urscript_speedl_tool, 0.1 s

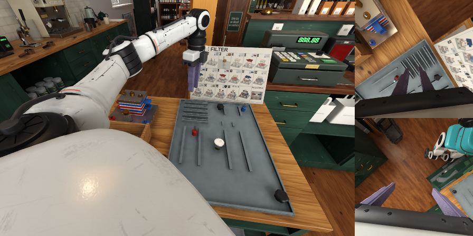R 482 87 -255, 0 100 0, -59 0 81, 128. L 72 338 601, 0 100 0, 55 0 84, 32. Base. Head 54 41. Camera 505, 0 66 75, 100 0 0

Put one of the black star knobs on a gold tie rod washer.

speedl(in_tool([0.000, 0.000, 0.000, 0.00, 0.00, 0.00]), a=5) # right
rq_move(0) # right
speedl(in_tool([0.000, 0.000, 0.000, 0.00, 0.00, 0.00]), a=5) # left
rq_move(191) # left
set_base([0.000, 0.000, -0.30])
set_head([0.00, 0.00])
